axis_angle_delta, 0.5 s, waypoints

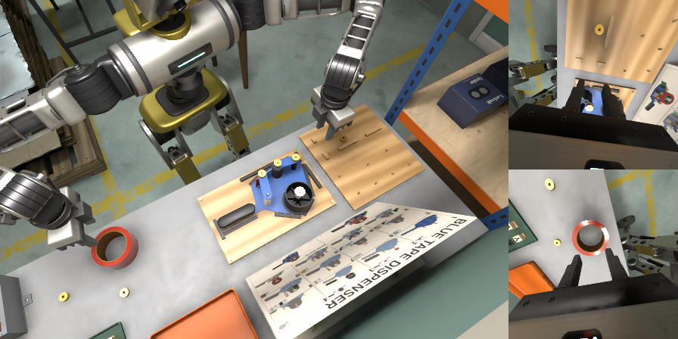R 264 -406 1005, 0 0 -100, -96 29 0, 44. L 388 207 985, 0 0 -100, 98 -18 0, 33. Base. Camera 653 -209 1659, -38 26 -89, 61 79 -3

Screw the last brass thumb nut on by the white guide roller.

right position: 0.0 0.1 -0.1; rotation: 0.05 -0.55 0.84 0.6
left position: 1.1 8.0 -1.0; rotation: 0.01 0.00 1.00 56.3
base: 0.0 0.0 0.0
